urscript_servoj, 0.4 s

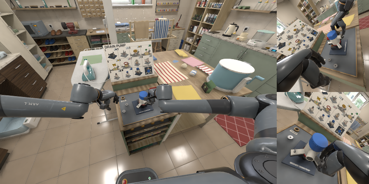R joints 52 71 -75 128 30 -65 83, 531 -146 108, 0 1 -100, 100 3 0, 17, tips 17 30 123, 25 64 124, 6 63 124, -14 43 57. L joints 107 79 -128 137 37 -30 75, 484 110 162, 0 0 -100, -83 55 0, 42, tips 17 -17 123, 26 -76 124, 6 -76 124, -13 -40 67. Torso joints 702. Base. Head -6 46. Camera 131 -9 619, 70 -8 -71, -11 -99 0
servoj([0.9139, 1.2338, -1.3156, 2.2388, 0.5222, -1.1282, 1.4534]) # right
rq_move(210) # right
set_thumb([0.017, 0.030, 0.123]) # right
set_index([0.025, 0.064, 0.124]) # right
set_middle([0.006, 0.063, 0.124]) # right
set_ring([-0.014, 0.043, 0.057]) # right
servoj([1.8737, 1.3804, -2.2340, 2.3889, 0.6505, -0.5287, 1.3113]) # left
rq_move(144) # left
set_thumb([0.017, -0.017, 0.123]) # left
set_index([0.026, -0.076, 0.124]) # left
set_middle([0.006, -0.076, 0.124]) # left
set_ring([-0.013, -0.040, 0.067]) # left
set_torso([0.702])
set_base([0.000, 0.000, 0.0000])
set_head([-0.1112, 0.7944])

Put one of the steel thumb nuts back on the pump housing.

servoj([0.9151, 1.1211, -1.3111, 2.2083, 0.4973, -1.3828, 1.7073]) # right
rq_move(249) # right
set_thumb([0.019, 0.039, 0.121]) # right
set_index([0.025, 0.059, 0.123]) # right
set_middle([0.006, 0.062, 0.123]) # right
servoj([1.8698, 1.3792, -2.2334, 2.3864, 0.6467, -0.5272, 1.3131]) # left
set_middle([0.006, -0.076, 0.125]) # left
set_ring([-0.013, -0.040, 0.066]) # left
set_torso([0.703])
set_base([0.000, 0.000, 0.0001])
set_head([-0.1131, 0.7935])
